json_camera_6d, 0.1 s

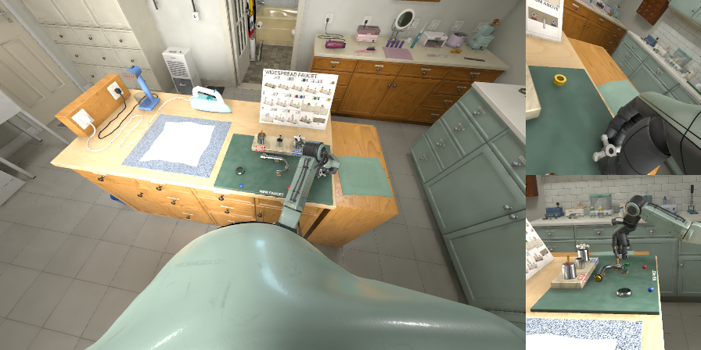R 297 -16 888, 0 56 83, 93 -31 21, 30, tips 19 31 149, 31 81 150, 8 80 150, -13 48 80. Camera 762, 0 -56 -83
{"arm": {"position": [0.297, -0.016, 0.888], "rotation": [-0.370, -0.772, 0.517, 0.929, -0.306, 0.209], "gripper": 0.030, "thumb": [0.019, 0.031, 0.149], "index": [0.031, 0.081, 0.150], "middle": [0.008, 0.080, 0.150], "ring": [-0.013, 0.048, 0.080]}}

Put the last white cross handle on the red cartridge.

{"arm": {"position": [0.297, -0.016, 0.889], "rotation": [-0.371, -0.772, 0.517, 0.929, -0.306, 0.210], "gripper": 0.015, "thumb": [0.020, 0.038, 0.147], "index": [0.030, 0.078, 0.149], "middle": [0.008, 0.079, 0.149], "ring": [-0.013, 0.048, 0.078]}}
